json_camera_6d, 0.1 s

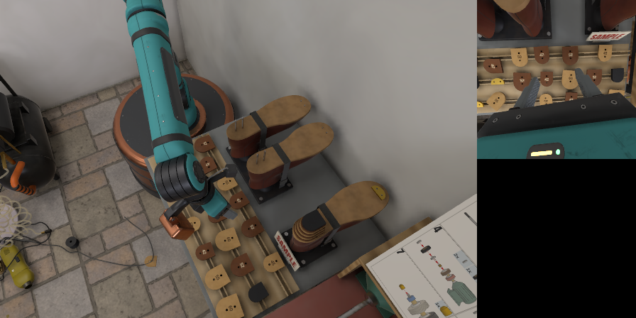R -39 119 859, 36 36 86, 60 62 -51, 70. Camera 1707, 0 -50 -86
{"arm": {"position": [-0.039, 0.119, 0.859], "rotation": [0.713, -0.702, -0.003, 0.603, 0.615, -0.507], "gripper": 0.070}}

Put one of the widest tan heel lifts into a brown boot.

{"arm": {"position": [-0.037, 0.171, 0.885], "rotation": [0.820, -0.536, -0.200, 0.389, 0.779, -0.491], "gripper": 0.070}}
